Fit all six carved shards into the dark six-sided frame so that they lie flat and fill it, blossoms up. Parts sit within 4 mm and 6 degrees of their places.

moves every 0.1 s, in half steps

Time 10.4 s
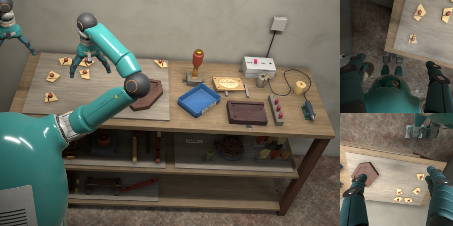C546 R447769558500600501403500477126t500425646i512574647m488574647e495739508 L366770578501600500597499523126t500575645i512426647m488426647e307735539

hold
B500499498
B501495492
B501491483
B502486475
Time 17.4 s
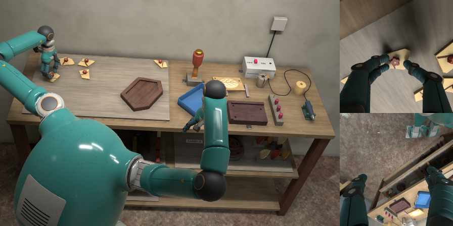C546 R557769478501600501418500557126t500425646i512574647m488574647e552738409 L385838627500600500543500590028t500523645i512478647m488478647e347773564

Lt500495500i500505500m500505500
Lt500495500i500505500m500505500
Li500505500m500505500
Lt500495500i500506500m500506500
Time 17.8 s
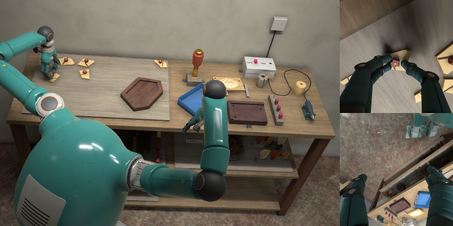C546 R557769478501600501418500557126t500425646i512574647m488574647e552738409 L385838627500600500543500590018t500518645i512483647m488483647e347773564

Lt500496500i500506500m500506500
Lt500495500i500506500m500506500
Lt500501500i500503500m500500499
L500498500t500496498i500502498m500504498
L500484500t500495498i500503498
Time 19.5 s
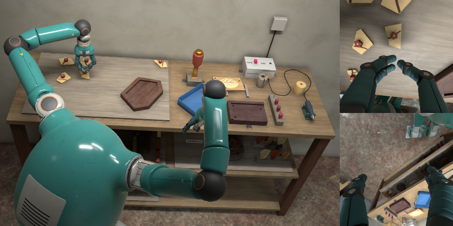C546 R557769478501600501418500557126t500425646i512574647m488574647e552739409 L431823624500600499600500507001t500510645i512492646m488491647e369764583

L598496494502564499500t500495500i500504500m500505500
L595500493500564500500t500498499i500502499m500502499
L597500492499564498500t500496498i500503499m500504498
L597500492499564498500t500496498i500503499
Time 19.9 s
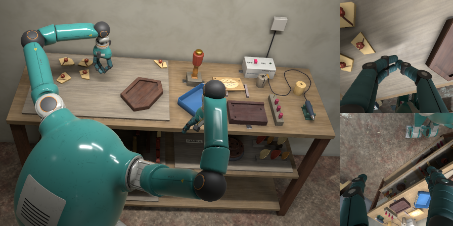C546 R557769478501600501418500557126t500425646i512574647m488574647e552739409 L452822622500600499591500459000t500506645i512495646m488495646e385761590

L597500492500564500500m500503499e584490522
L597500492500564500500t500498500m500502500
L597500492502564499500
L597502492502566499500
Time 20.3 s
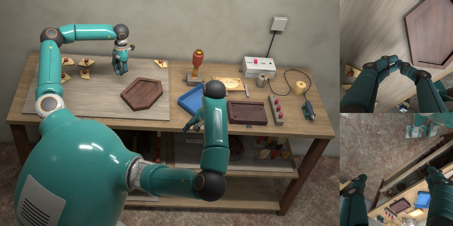C546 R557769478501600501418500557126t500425646i512574647m488574647e552739409 L473822620500600500562500422000t500506645i512496646m488496646e404760595

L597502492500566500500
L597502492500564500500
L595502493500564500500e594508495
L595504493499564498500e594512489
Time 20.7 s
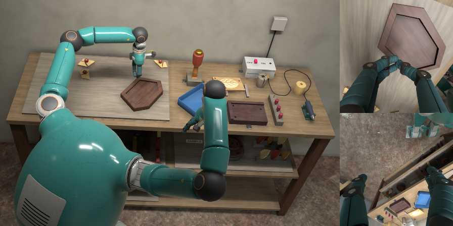C546 R557769478501600501418500557126t500425646i512574647m488574647e552739409 L494823619499600499518500402000t500506645i512496646m488496646e424762595

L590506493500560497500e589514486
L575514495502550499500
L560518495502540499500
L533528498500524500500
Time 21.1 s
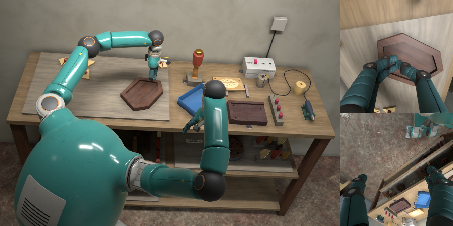C546 R557769478501600501418500557126t500425646i512574647m488574647e552739409 L511826617499600500480499402000t500506645i512496646m488496646e441766592

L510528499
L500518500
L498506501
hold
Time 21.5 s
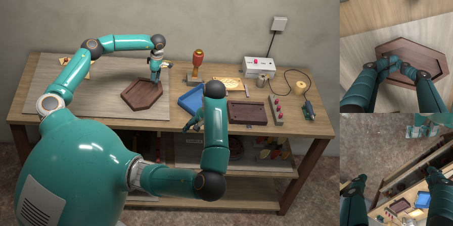C546 R557769478501600501418500557126t500425646i512574647m488574647e552739409 L512829617499600500477499403000t500506645i512496646m488496646e443769592

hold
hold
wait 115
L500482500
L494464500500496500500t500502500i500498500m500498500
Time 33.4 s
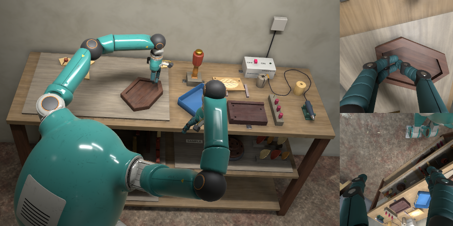C546 R557769478501600501418500557126t500425646i512574647m488574647e552739409 L512828617499600500477499403000t500506645i512496646m488496646e443768592

L472458501500480500500t500510500i500489500m500489500
L443464505500462500500t500517500i500483500m500483500
L420474506500446500500t500516500i500484500m500484500
L407484507500438500500t500510500
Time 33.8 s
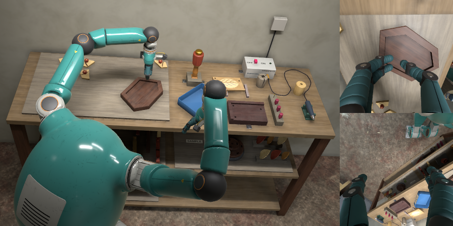C546 R557769478501600501418500557126t500425646i512574647m488574647e552739409 L502820618500600500502500400020t500519645i512483646m488483646e431763594

L404490509500436500500
L404492509500434500500e409482503
L403496508498434501500e411482496
L403498508498434501500
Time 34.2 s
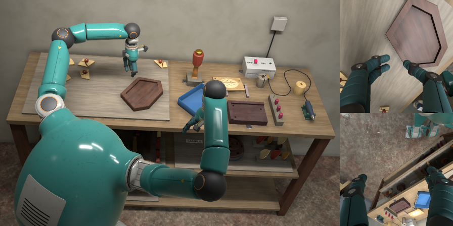C546 R557769478501600501418500557126t500425646i512574647m488574647e552739409 L481819620500600500549500413028t500523645i512478646m488478646e411759595

L406500508500434500500
L406498508500434500500
L404498509500434500500
L404500509498434501500
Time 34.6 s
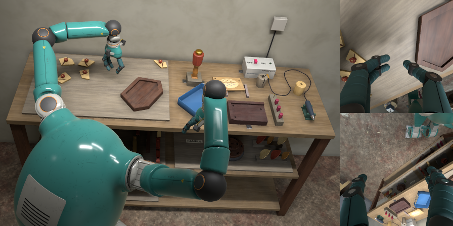C546 R557769478501600501418500557126t500425646i512574647m488574647e552739409 L460818622501600500584499446028t500523645i512478646m488478646e391759592

L405502507498436501500
L405502507501436502500
L404504509501434502500
L404504509500434500500
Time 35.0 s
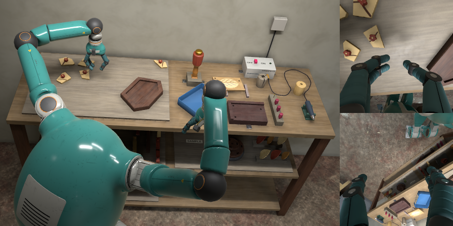C546 R557769478501600501418500557126t500425646i512574647m488574647e552739409 L439819624500600501600500492028t500523645i512478646m488478646e375762586

L406506508498436501500
L406506508498436501500
L404510509500434500500
L404516509500434500500
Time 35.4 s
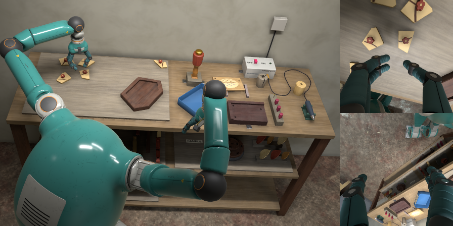C546 R557769478501600501418500557126t500425646i512574647m488574647e552739409 L419820625500600500592500540028t500523645i512478646m488478646e361767578

L407526507500436500500
L415534506498442501500
L436548506498458501500
L461558505501474502500e482516486
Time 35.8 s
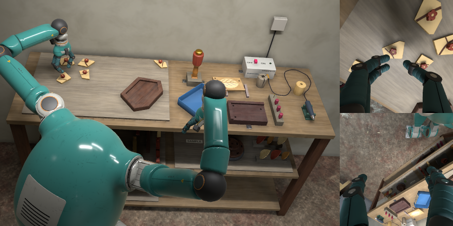C546 R557769478501600501418500557126t500425646i512574647m488574647e552739409 L401828627500600499568500574028t500523645i512478646m488478646e353770570

L483550502501488502500
L496536501500496500500
L500520500
hold
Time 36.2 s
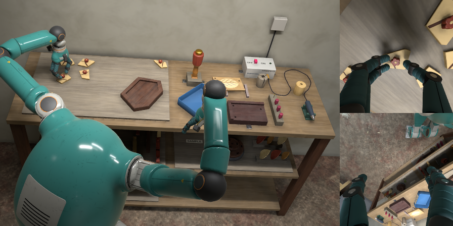C546 R557769478501600501418500557126t500425646i512574647m488574647e552739409 L399836627500600500563500578028t500523645i512478646m488478646e352771570

hold
L500500500
L500502500t500496500i500503500m500504500
L500506500t500495500i500504500
L500510500t500495500m500504500
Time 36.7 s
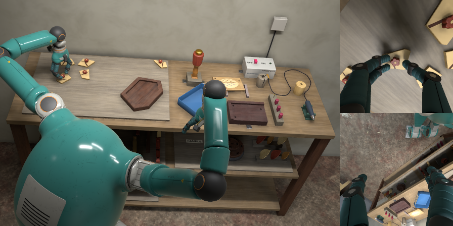C546 R557769478501600501418500557126t500425646i512574647m488574647e552739409 L399837627500600500563500577024t500521645i512480646m488480646e352771570

Lt500495500i500504500m500504500
Lt500495500i500504500m500504500
Lt500495500m500504500
Lt500499500i500504500m500501500
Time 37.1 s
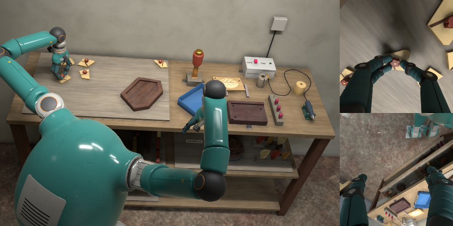C546 R557769478501600501418500557126t500425646i512574647m488574647e552739409 L399838627500600500563500577015t500516646i512484646m488483647e352771570

Lt500501500i500504501m500499500
hold
Lt500495498i500500499m500503499
Lt500494498
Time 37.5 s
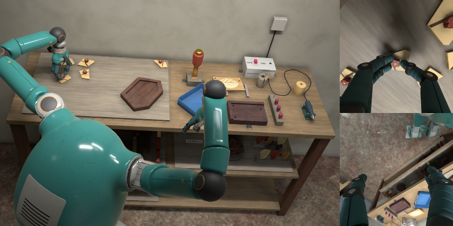C546 R557769478501600501418500557126t500425646i512574647m488574647e552739409 L399838627500600500563500577015t500517646i512486647m488483647e352771570

L500498500i500499499
L500482500t500496499i500501499
L504464499500502500500m500504499
L521450497500516500500
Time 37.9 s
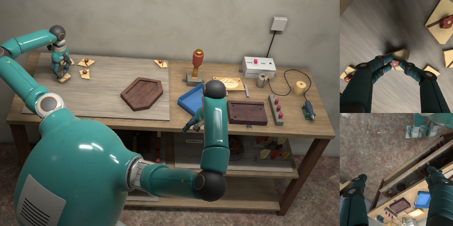C546 R557769478501600501418500557126t500425646i512574647m488574647e552739409 L399834627500600500564500577014t500515645i512485646m488483647e352771570

L546444497500530500500i500501500
L570454495500546500500
L587470493500560500500
L594484492500564500500
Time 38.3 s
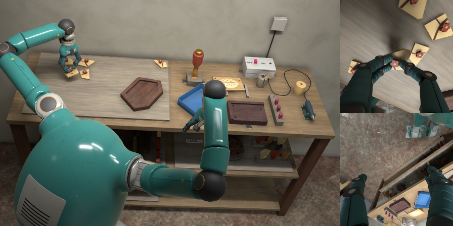C546 R557769478501600501418500557126t500425646i512574647m488574647e552739409 L413824626500600500585500553014t500514645i512485646m488483647e358768575

L594490492500564500500
L594494492500566500500
L594494492500566500500i500502500m500505499e564476537
L594496492500564500500
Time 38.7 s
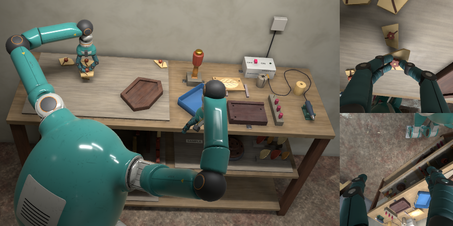C546 R557769478501600501418500557126t500425646i512574647m488574647e552739409 L433823624499600500600501506013t500514645i512485646m488483647e371763584

L594494492499564498500
L594498492499564498500
L595498493502564499500
L594500492502564499500m500505498
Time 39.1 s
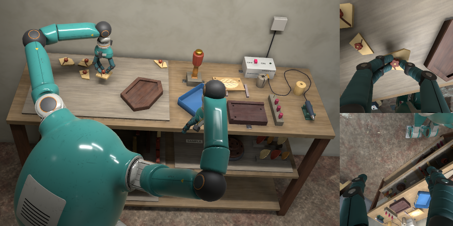C546 R557769478501600501418500557126t500425646i512574647m488574647e552739409 L454822622500600500591500459013t500515645i512486646m488483647e387760591

L596500491499564498500t500496499
L594500492499566498500i500502499e584492517
L594500492500566500500
L594500492502564499500
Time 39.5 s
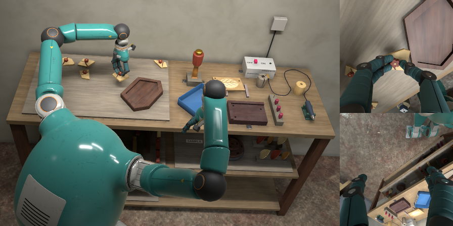C546 R557769478501600501418500557126t500425646i512574647m488574647e552739409 L474822621500600499562500421013t500515646i512486646m488483647e405759594

L596502491500564500500
L594502492500564500500
L594502492500566500500
L593504493502564499500
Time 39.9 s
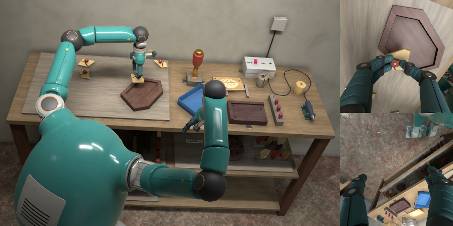C546 R557769478501600501418500557126t500425646i512574647m488574647e552739409 L495823619499600499518499402013t500515646i512486646m488483647e425762595

L587508493502560499500
L574514494500552500500
L557520495500540500500
L533526498502522499500e529510491
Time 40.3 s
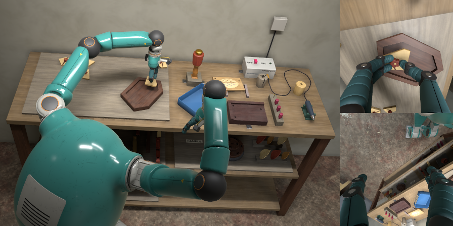C546 R557769478501600501418500557126t500425646i512574647m488574647e552739409 L511826617499600500480499402013t500515646i512486646m488483647e442767592

L510528499
L500518500
L498506501499500498500
hold
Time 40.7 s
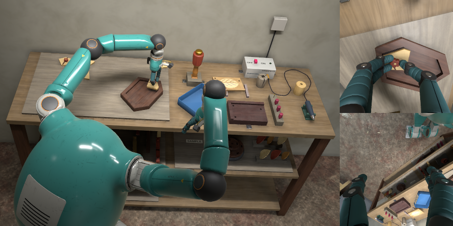C546 R557769478501600501418500557126t500425646i512574647m488574647e552739409 L512829617500600500476500403013t500515646i512486646m488483647e443768592

hold
L500500500
L503502500501506502500
L503506500501510504500
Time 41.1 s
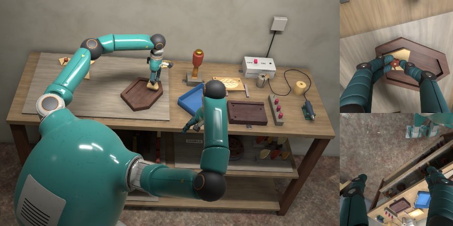C546 R557769478501600501418500557126t500425646i512574647m488574647e552739409 L513830617500600500475500403013t500515646i512486646m488483647e443768592

L503506500
L501506502
L500508500
L500510500
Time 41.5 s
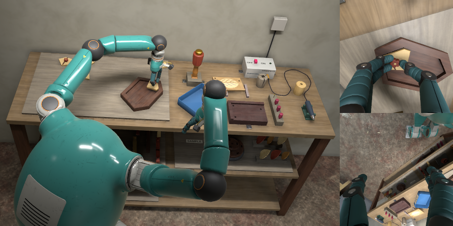C546 R557769478501600501418500557126t500425646i512574647m488574647e552739409 L513831617498600500472500404013t500515646i512486646m488483647e444769591

L500510500
L500508500
L500508500
L500508500
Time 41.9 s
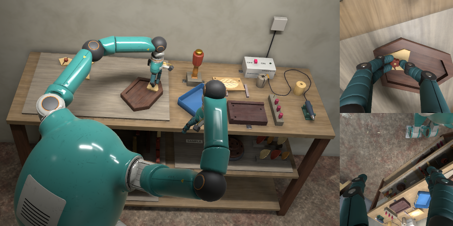C546 R557769478501600501418500557126t500425646i512574647m488574647e552739409 L513833618498600500472500404013t500515646i512486646m488483647e444770592

L500506500
L500504500t500497499i500501500m500504499
Lt500499500i500501500m500501500
L500500500t500501500i500499500m500499500
Lt500502500i500498500m500498500
Lt500504500i500496500m500497500
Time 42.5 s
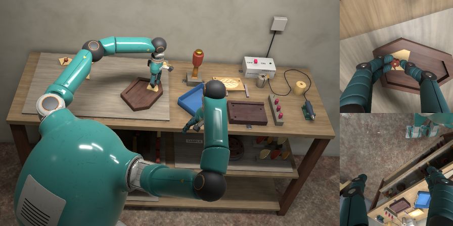C546 R557769478501600501418500557126t500425646i512574647m488574647e552739409 L513834617498600500472500404015t500516646i512485646m488482647e444770592

Lt500505500i500495500m500495500
Lt500507500i500494500m500495500
Li500495500m500497499
hold
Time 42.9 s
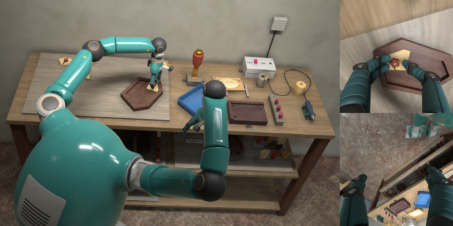C546 R557769478501600501418500557126t500425646i512574647m488574647e552739409 L513834617498600500472500404027t500523646i512480646m488477647e444770592

hold
hold
hold
L500482500
L493464501500498500500
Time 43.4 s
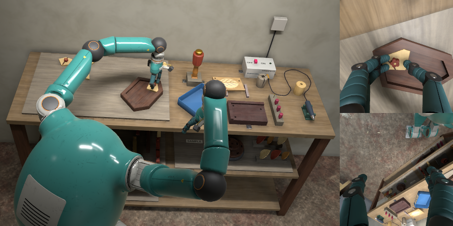C546 R557769478501600501418500557126t500425646i512574647m488574647e552739409 L513833618498600500472500404029t500524646i512478646m488477646e444770592

L467454508500492500500
L435458514500484500500
L407470521499476498500
L391482524499472498500
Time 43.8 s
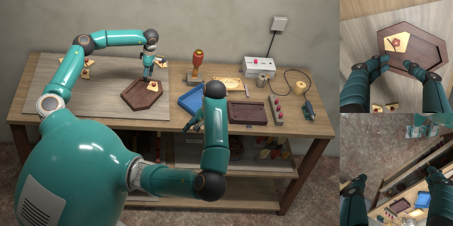C546 R557769478501600501418500557126t500425646i512574647m488574647e552739409 L500824620499600500483500401029t500524646i512478646m488477646e431765595

L384492525499472498500e387484511
L381496525500472500500e391486503
L381498525500470500500e394494497
L384500525500470500500e399498491
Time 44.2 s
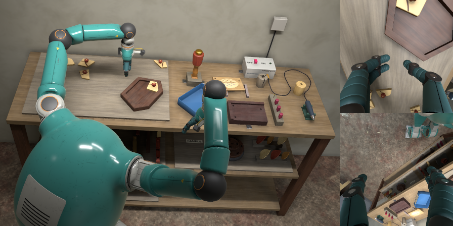C546 R557769478501600501418500557126t500425646i512574647m488574647e552739409 L475823626500600500505500400029t500524646i512478646m488477646e407762596

L385502526500470500500
L385502526500472500500
L382504526500472500500
L384508525500472500500
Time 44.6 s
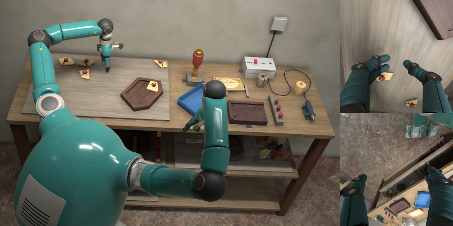C546 R557769478501600501418500557126t500425646i512574647m488574647e552739409 L450823631500600500526500403029t500524646i512478646m488477646e386764592

L386516525498472501500
L395522523498474501500
L419536517500480500500
L450548512500486500500
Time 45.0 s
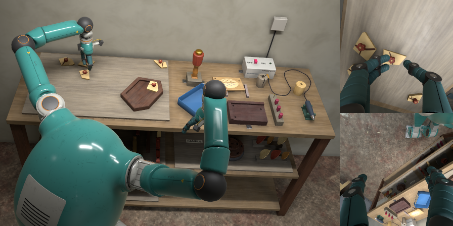C546 R557769478501600501418500557126t500425646i512574647m488574647e552739409 L428828636501600500544500410029t500524646i512478646m488477646e372767586

L476548505
L491538502
L500520500
hold
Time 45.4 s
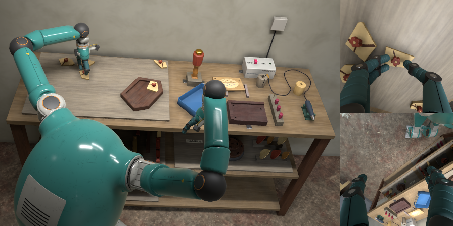C546 R557769478501600501418500557126t500425646i512574647m488574647e552739409 L424836637500600499546499411029t500524646i512478646m488477646e371769586

hold
hold
L503506500t500494499i500504500m500504500
L503512500502500499500
Lt500494500i500504501
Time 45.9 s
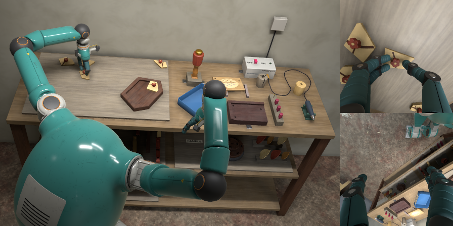C546 R557769478501600501418500557126t500425646i512574647m488574647e552739409 L425838637500600500546500411023t500520645i512480646m488479646e371769586

Lt500495500i500504500m500504500
Lt500496500i500505500
Lt500495500i500506500m500504501
Lt500499500i500505500m500501501
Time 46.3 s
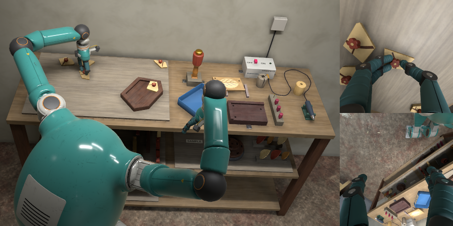C546 R557769478501600501418500557126t500425646i512574647m488574647e552739409 L425838637501600500546500411015t500516646i512485647m488482646e371769586

Li500505500m500499500
Lt500497499i500502499m500502499
Lt500494498i500502499m500504499
L500498500t500495498i500501499m500503499
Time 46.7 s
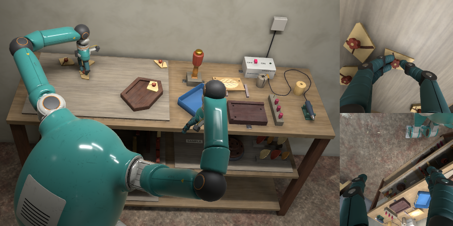C546 R557769478501600501418500557126t500425646i512574647m488574647e552739409 L425838637501600500546500411013t500515646i512487647m488482647e371769586

L500482500m500503499
L504462499m500504499
L522446492500506500500t500497499i500502499e511480501
L545440482500512500500
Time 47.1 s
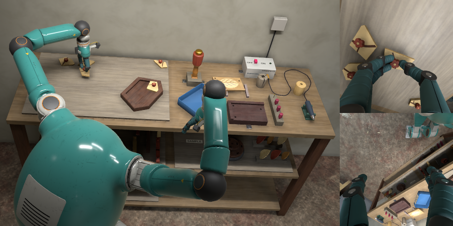C546 R557769478501600501418500557126t500425646i512574647m488574647e552739409 L427831636501600500545500411013t500514645i512487647m488482647e372767586

L574452469500518500500
L598470460500524500500
L608484456498528501500
L611490456498528501500
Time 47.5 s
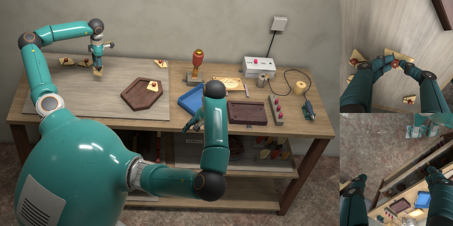C546 R557769478501600501418500557126t500425646i512574647m488574647e552739409 L446823628501600500529500404013t500514645i512487646m488482647e382764590

L611496456500528500500t500496499e576486523
L611498456500528500500e581486519
L611498456499528498500e587490517
L609498455499528498500e590496514
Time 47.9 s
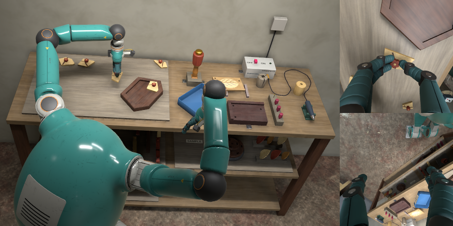C546 R557769478501600501418500557126t500425646i512574647m488574647e552739409 L470823619500600499509499400012t500514646i512487646m488482647e399761594

L609500455500528500500e592494507
L609502455500526500500
L608504456500526500500m500505498
L602508458499526498500
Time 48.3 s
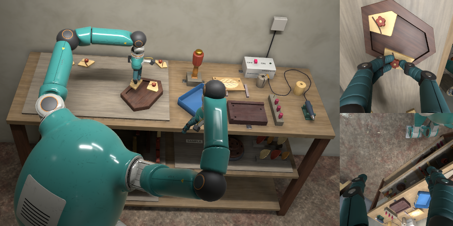C546 R557769478501600501418500557126t500425646i512574647m488574647e552739409 L493823609500600499488499401012t500514646i512487646m488482647e421761595

L587514466499522498500
L565520475502516499500
L535528485502510499500
L512530495e508510501
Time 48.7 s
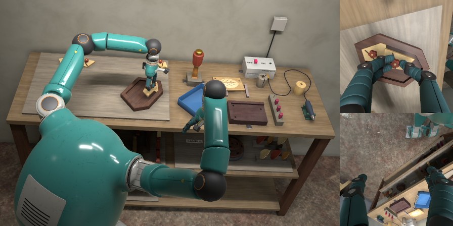C546 R557769478501600501418500557126t500425646i512574647m488574647e552739409 L508827603500600499476499403012t500514646i512487646m488483646e434764594

L500520500e498504501
Le497498500
hold
hold
